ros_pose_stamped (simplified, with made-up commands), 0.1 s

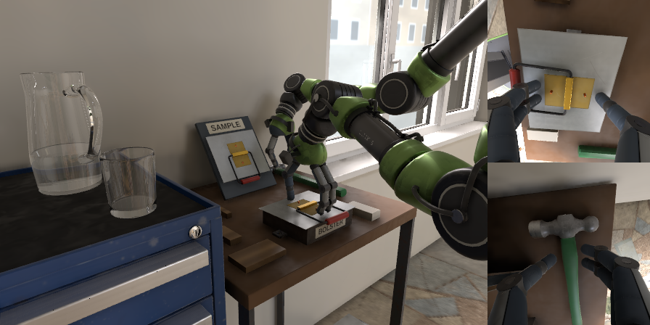R 668 -368 52, 0 0 -100, -36 -93 0, 36, tips 0 -27 145, 12 26 147, -12 26 146. L 471 -81 59, -1 1 -100, 94 -35 -2, 81, tips 0 49 145, 12 -49 147, -12 -49 147. Base. Camera 206 616 360, 50 -82 -28, -85 -52 -2
right_pose: {position: {x: 0.6683, y: -0.3684, z: 0.0520}, orientation: {x: 0.983, y: -0.184, z: -0.001, w: 0.001}}
right_gripper: {position: 0.0364}
right_thumb: {thumb_x: 0.0000, thumb_y: -0.0271, thumb_z: 0.1450}
right_index: {index_x: 0.0115, index_y: 0.0264, index_z: 0.1466}
right_middle: {middle_x: -0.0115, middle_y: 0.0263, middle_z: 0.1465}
left_pose: {position: {x: 0.4714, y: -0.0806, z: 0.0590}, orientation: {x: -0.823, y: -0.569, z: 0.004, w: 0.007}}
left_gripper: {position: 0.0811}
left_thumb: {thumb_x: 0.0000, thumb_y: 0.0492, thumb_z: 0.1454}
left_index: {index_x: 0.0115, index_y: -0.0490, index_z: 0.1468}
left_middle: {middle_x: -0.0115, middle_y: -0.0488, middle_z: 0.1465}
base: {forward: 0.0000, left: 0.0000, turn_left: 0.000}

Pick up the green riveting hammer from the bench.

right_pose: {position: {x: 0.6688, y: -0.3684, z: 0.0489}, orientation: {x: 0.983, y: -0.184, z: -0.001, w: 0.001}}
right_gripper: {position: 0.0368}
right_thumb: {thumb_x: 0.0000, thumb_y: -0.0268, thumb_z: 0.1454}
right_index: {index_x: 0.0115, index_y: 0.0263, index_z: 0.1467}
right_middle: {middle_x: -0.0115, middle_y: 0.0267, middle_z: 0.1466}
left_pose: {position: {x: 0.4712, y: -0.0801, z: 0.0666}, orientation: {x: -0.823, y: -0.569, z: 0.004, w: 0.007}}
left_gripper: {position: 0.0825}
left_thumb: {thumb_x: 0.0000, thumb_y: 0.0506, thumb_z: 0.1453}
left_index: {index_x: 0.0115, index_y: -0.0489, index_z: 0.1467}
left_middle: {middle_x: -0.0115, middle_y: -0.0494, middle_z: 0.1465}
